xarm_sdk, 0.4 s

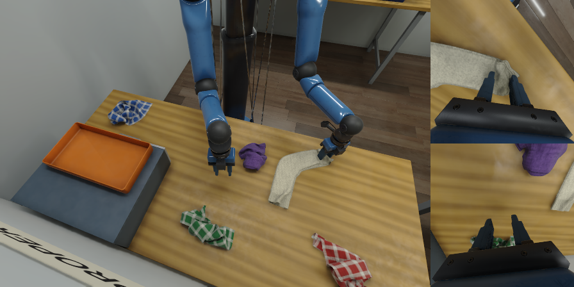R 552 -203 128, 14 3 -99, 24 97 6, 40. L 506 280 16, 0 -4 -100, -7 100 -4, 34. Base. Camera 900 -262 885, -54 5 -84, 16 99 -4
right.set_servo_cartesian([552.5, -203.2, 128.4, 176.4, 7.4, 165.9])
right.set_gripper_position(362)
left.set_servo_cartesian([506.0, 279.7, 15.6, -177.6, 0.0, -175.8])
left.set_gripper_position(307)
base.move(0.0, 0.0, 0.0)

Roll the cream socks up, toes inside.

right.set_servo_cartesian([553.1, -202.9, 128.0, 176.4, 7.4, 165.9])
left.set_servo_cartesian([506.1, 272.8, 12.3, -177.1, 0.0, -175.8])
left.set_gripper_position(193)
base.move(0.0, -0.1, 0.0)
